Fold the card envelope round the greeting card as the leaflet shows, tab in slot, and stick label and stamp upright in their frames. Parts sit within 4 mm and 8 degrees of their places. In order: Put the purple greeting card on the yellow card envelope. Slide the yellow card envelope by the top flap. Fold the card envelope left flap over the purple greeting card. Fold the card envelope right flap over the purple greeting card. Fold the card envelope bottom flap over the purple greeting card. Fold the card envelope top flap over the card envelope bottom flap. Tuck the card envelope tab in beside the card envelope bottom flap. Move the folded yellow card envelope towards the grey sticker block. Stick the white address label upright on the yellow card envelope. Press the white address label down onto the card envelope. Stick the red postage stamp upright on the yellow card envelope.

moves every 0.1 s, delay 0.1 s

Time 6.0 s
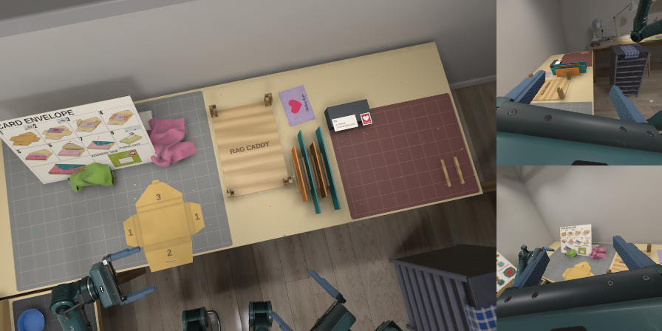C581 R526706212429507570570509571110e602768169 L435752219594511533527537411110e382797146

hold
R496506510496500498500 L503503506495499500500
R490516525490501494500 L508509516488499501500
R489525534487502491500 L511513523483498501500
R491529536486503490500 L512514524481497502500
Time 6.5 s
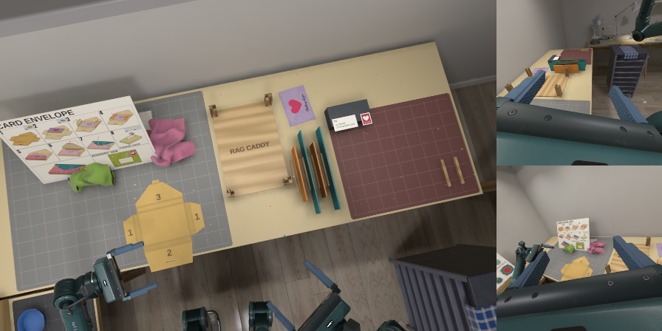C581 R523712221431520569572512568110e602763171 L438755225593517532528524407110e382794150

R496531534487505489500 L512514522481496503500
R500532533487506489500 L511514522482496503500
R505533531488507489500 L511515522483495503500
R509534530488508489500 L511515521483494504500
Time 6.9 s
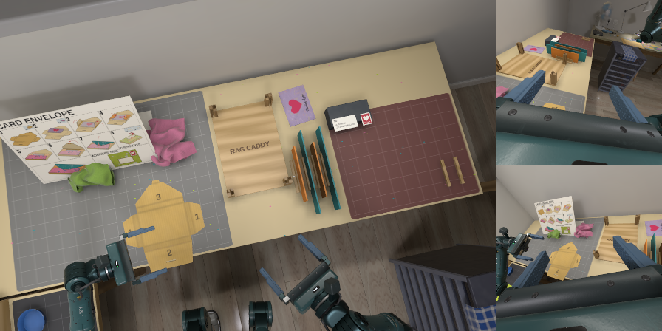C581 R522723233440541568578513561110e600759176 L442760234591528531532502405110e382791156

R514534528489509490500 L509515520483493505500
R518534526490510490500 L508515519483493506500
R522534524490511489500 L507515519484492506500
R526533522491511489500 L506515519485491506500
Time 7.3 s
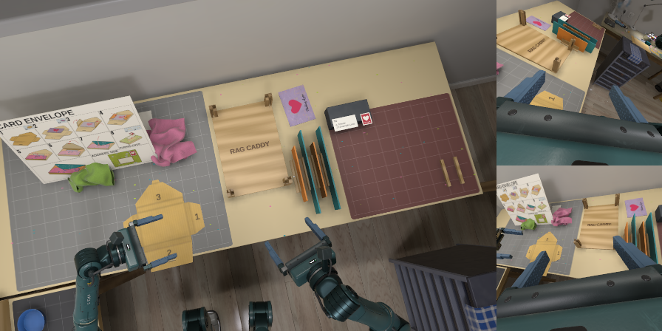C581 R530740246459562567588508546110e598758179 L447768243584544531543479412110e384784165

R530532520491511490500 L504515519485491506500
R534532517491511490500 L502514518486490507500
R527523512494509492500 L500514518487489507500
R513510505 L498514517487488508500
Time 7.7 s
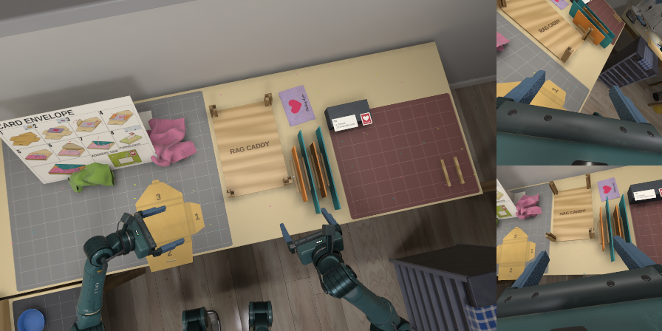C581 R542752253477573564594501533110e598758179 L448773250576557532556468424110e386780170

L496513517488488508500e509490513
L495512517489487508500
L493511517490486508500
L490509516491486508500
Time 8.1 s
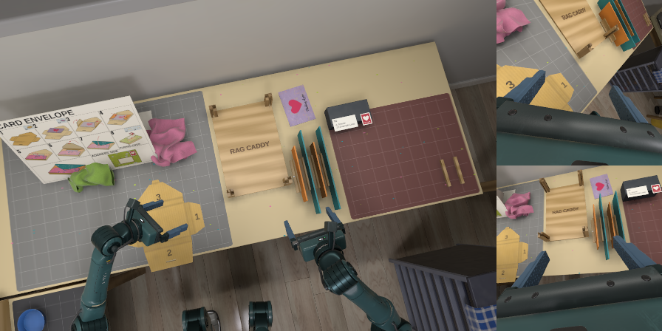C581 R543753254479574564595500531110e598758178 L446779258563570533572463442110e390776176

L488508516492485508500
L486507516493485509500
L484506516494484509500
L483504515495484508500
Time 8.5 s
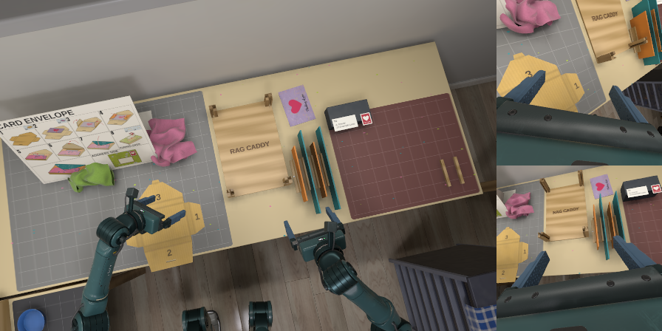C581 R543753254479574564595500531110e598758178 L441782264546581536587467464110e392770180

L481502515496484508500
L479500514497483509500
L477499514498483508500
L476497513498483508500
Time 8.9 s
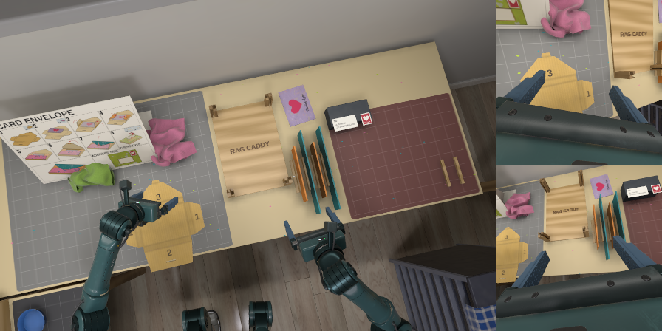C581 R543753254479574564595500531110e598758178 L431783272524588541597478491110e395764184

L475495513499483508500
L474493513501483508500
L473491512502483508500
L472488511502483507500
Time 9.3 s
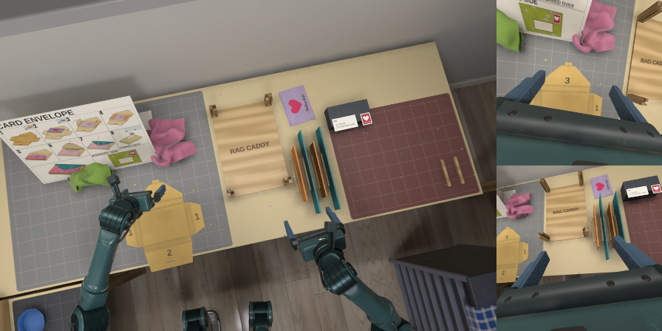C581 R543753254479574564595500531110e598758178 L422781276505590544598488513110e396759186

L472487510503483507500
L471485509504483508500
L470483508505483508500
L470481508505483507500
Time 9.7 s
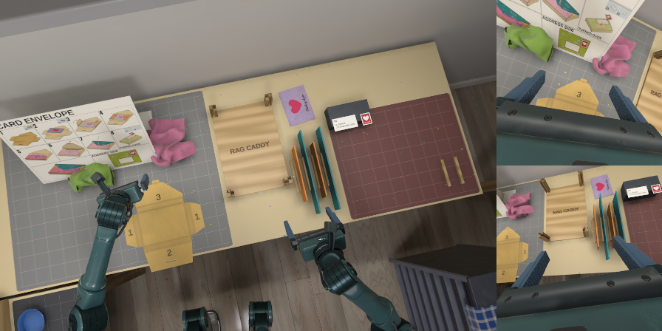C581 R543753254479574564595500531110e598758178 L409775281484587546593497537110e397754188

L477486505504487505500
L490493502
hold
hold
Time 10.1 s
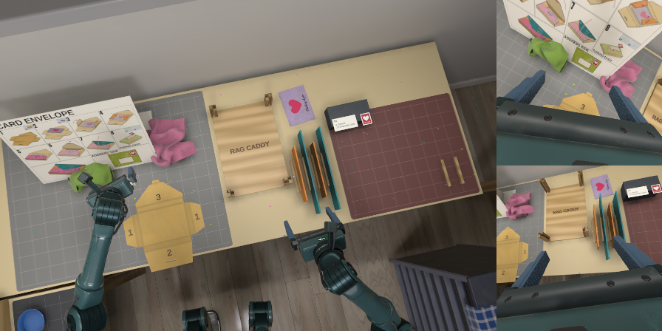C581 R543753254479574564595500531110e598758178 L402770282473584547586500550110e398750188

hold
B501499500
L500500500 B502497499
B504494498
B506490497
B508486496
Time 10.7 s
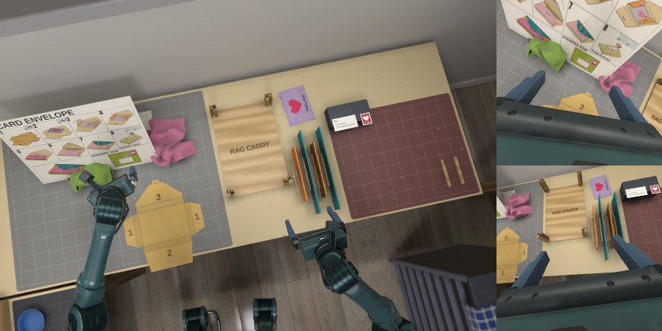C581 R545752255480574564595500531110e600758179 L403770283473584547587500550110e399750190

B510483495
B513481494
B515478493
L500500501 B516475492
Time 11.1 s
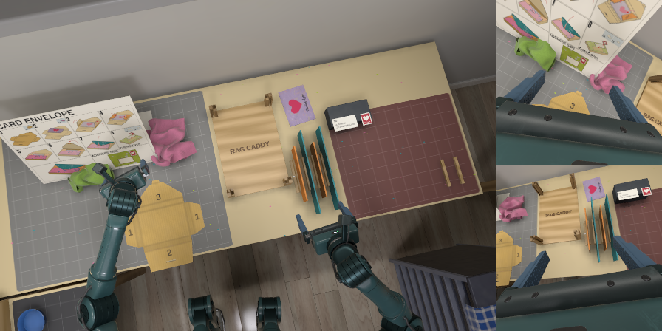C581 R553752258480574564596500529110e607758182 L412770289473584548587500549110e406750196

B517472491
B518470491
B520468490
B521466489
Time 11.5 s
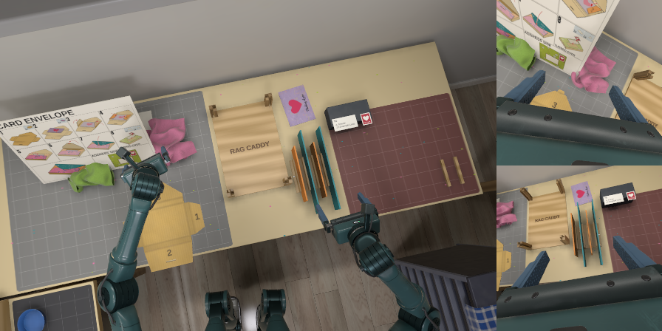C581 R568753265482574565596500527110e620758187 L428770300475584548589500546110e419750206

B523465489
B523463489
B524462488
B524461487
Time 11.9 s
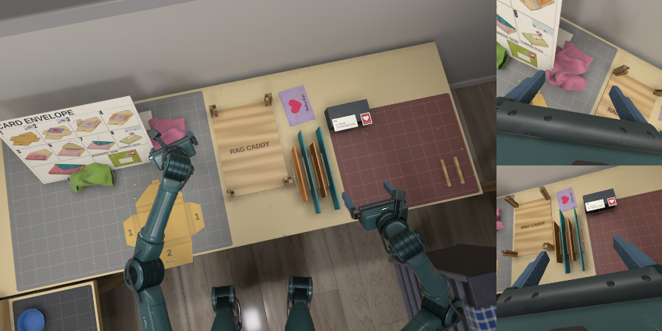C581 R589753274485574565597500523110e641758195 L450770314477584549590500543110e441750223

B525460487
B525459488
B526459488
B525460488
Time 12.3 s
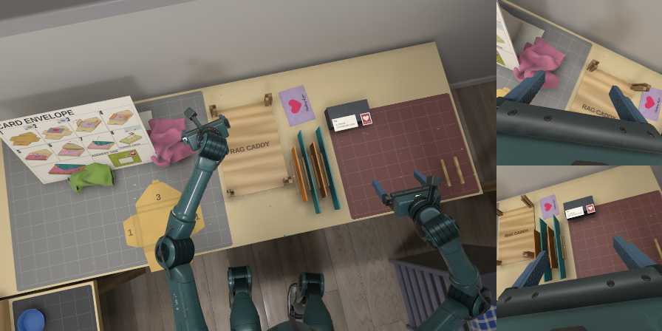C581 R611753283487574566598500520110e660758202 L474770328478584550592500540110e462750237

B525461487
B524461488
B524462488
B523463489
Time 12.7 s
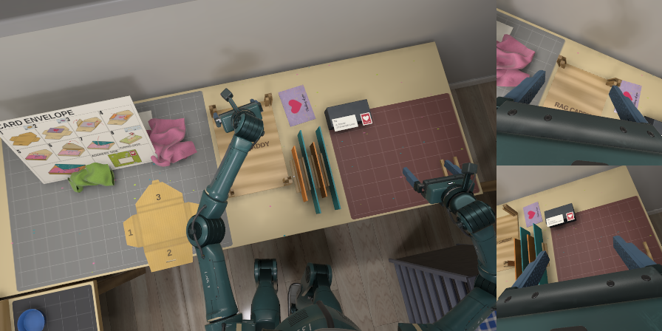C581 R631753289489574566599500517110e674758206 L495770339480584551593500537110e477750246

B522465489
B521467490
B520469490
B518471491
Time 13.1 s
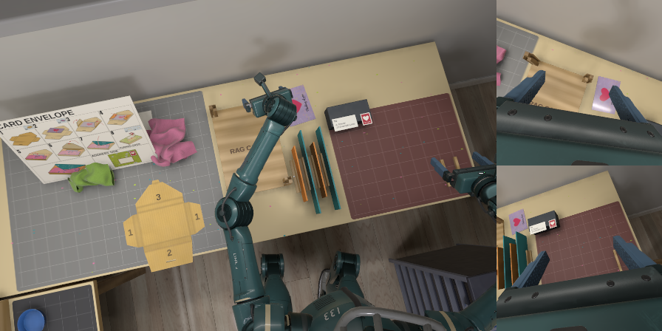C581 R651753295491574567599500513110e691758211 L517770349482584551594500534110e496750257

B517473491
B515476492
B513479493
B511482495
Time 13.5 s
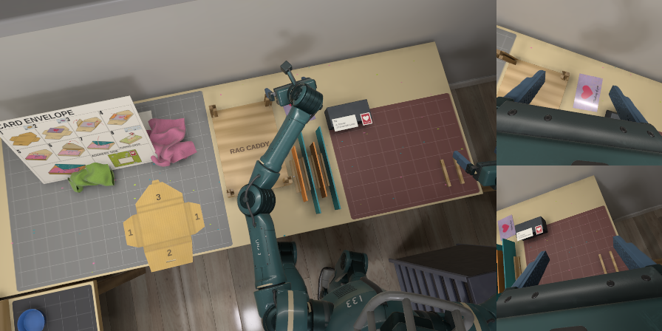C581 R666753300493574567599500511110e705758214 L534770357483584552595500531110e510750266

B510485496
B508488496
B506491497
B503495498
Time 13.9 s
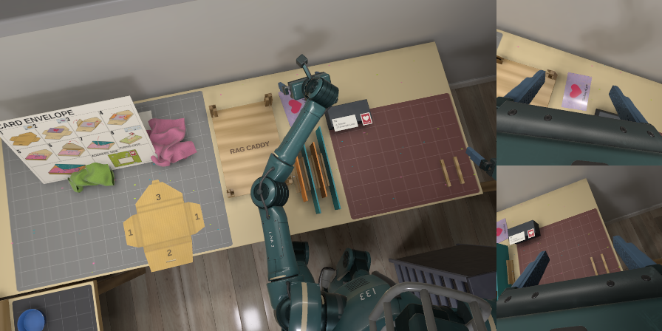C581 R676753302494574567600500509110e713758216 L544770361484584552595500530110e520750271

hold
R499500500
hold
hold
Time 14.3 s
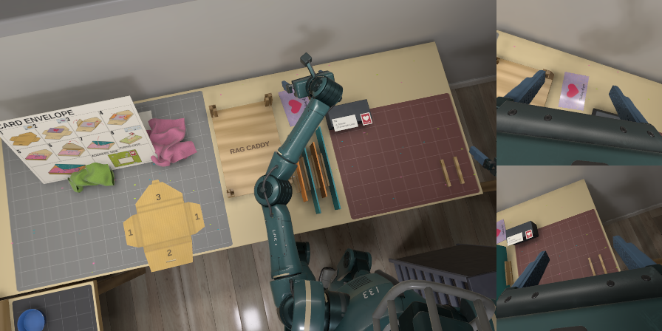C581 R677753302494574567600500509110e714758216 L545770362484584552596500530110e520750271

hold
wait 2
R500504500e500504500 L500504500e500504500
R500511500e500511500 L500511500e500511500
R500519500e500518499 L500519500e500519500
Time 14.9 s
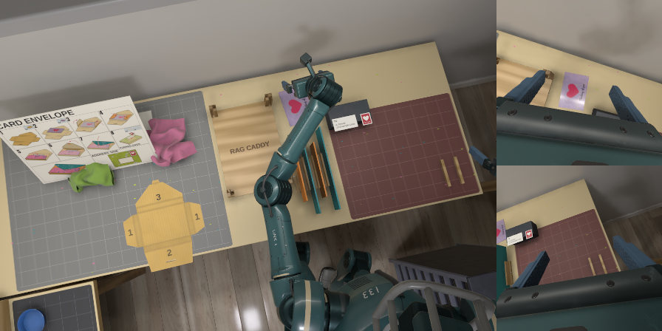C581 R677753302494574567600500509110e714758216 L545771362484584552596500530110e520750271

R500525500e501522498 L500525500e499523500
R500526500e501523498 L500526500e499524500
R500524500e500523499 L500524500e500523500
R500521500e500521500 L500521500e500521500
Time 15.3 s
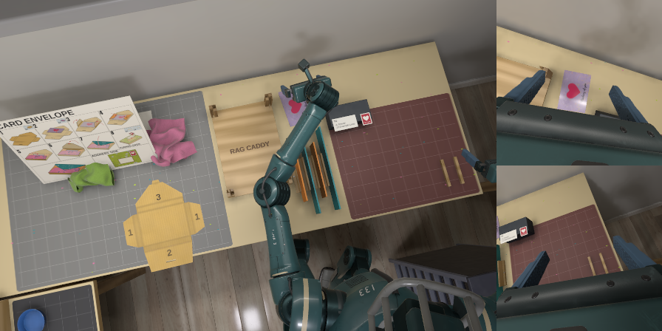C581 R677763302494574567600500509110e714767215 L545781362484584552596500530110e520759271

R500521500e500521500 L500521500e500521500
R501520500e500521501 L500521500e500521500
R501521500e500522501 L500521500e500521500
R500520500e499522501 L500520500e501521500
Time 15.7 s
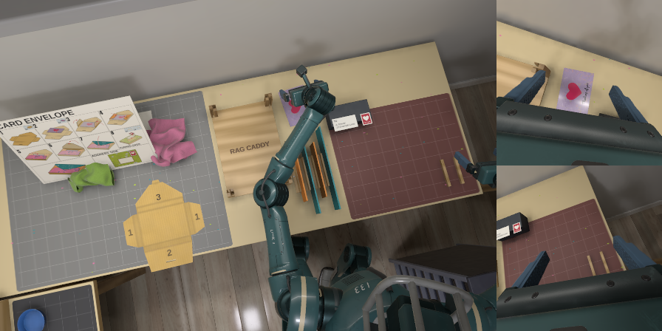C581 R677772302494574567600500509110e714776215 L545790362484584552596500530110e520768271

R499516500e499518502 L500516500e501518500
R499508500e499511503 Le501511501
L500502500
hold
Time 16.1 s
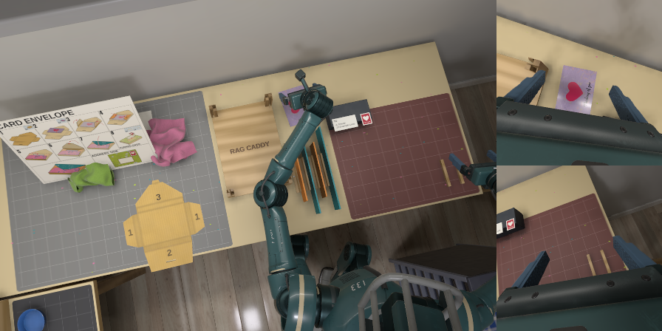C581 R677779302494574567600500509110e714784216 L545796362484584552596500530110e521776271

hold
hold
L502515499
L503530498500499500500
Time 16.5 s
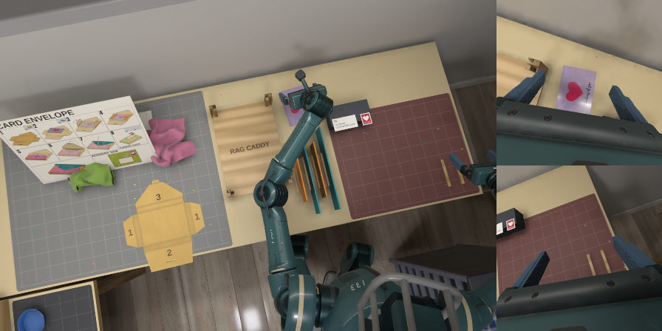C581 R677779302494574567600500509110e714784216 L546796362484584552596500530110e521776271

L504537497
L504536497e494514496
L504535497e494512496
L504533498500499500500e499512497
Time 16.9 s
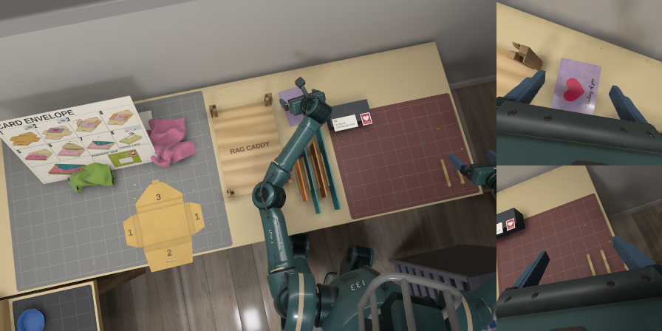C581 R677779302494574567600500509110e714784216 L547812360483584552595500531110e518784269

L503527499
L501520499
L500515499
L500512500
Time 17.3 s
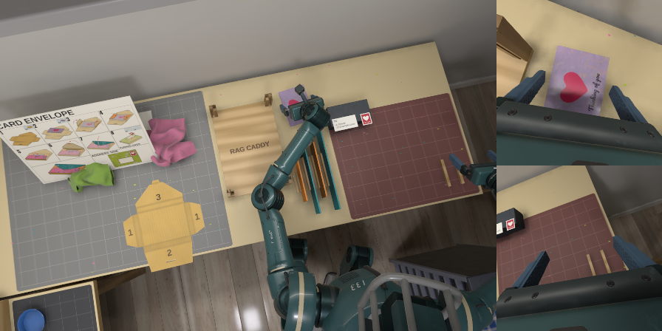C581 R677779302494574567600500509110e714784216 L548822360483584552595500532110e519788268

L500508500
hold
hold
hold
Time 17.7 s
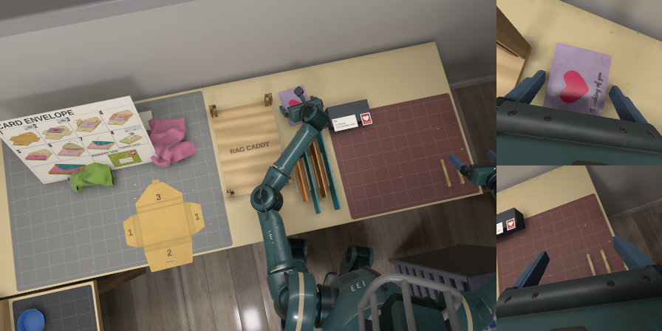C581 R677779302494574567600500509110e714784216 L548823360483583553595499531110e518788268

L500506500
L500504500499500500475
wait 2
L500503501
hold
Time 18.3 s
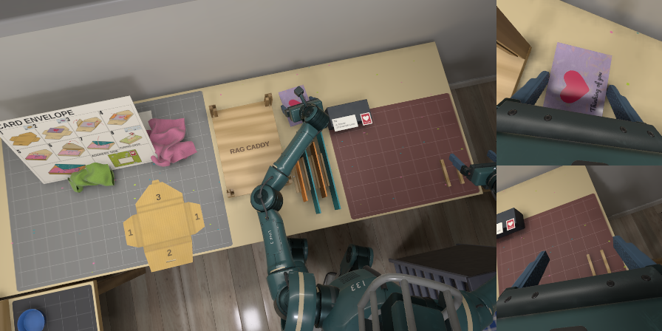C581 R677779302494574567600500509110e714784216 L548823360483583553595499531099e518788268

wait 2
L500498500
L500491500
L499482500
L500475500
